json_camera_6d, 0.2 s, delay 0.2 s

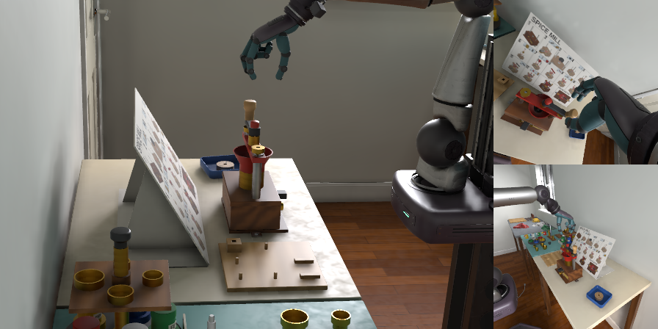R 44 -206 1862, -7 92 39, -99 -2 -13, 45, tips 15 17 125, 24 76 125, 6 77 125, -10 41 66, -21 39 60. Base. Camera 801, 4 -93 -35
{"arm": {"position": [0.044, -0.206, 1.862], "rotation": [0.108, 0.396, -0.912, -0.991, -0.024, -0.128], "gripper": 0.045, "thumb": [0.015, 0.017, 0.125], "index": [0.024, 0.076, 0.125], "middle": [0.006, 0.077, 0.125], "ring": [-0.010, 0.041, 0.066], "little": [-0.021, 0.039, 0.060]}, "base": [0.000, 0.000, 0.000]}

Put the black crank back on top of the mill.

{"done": true}
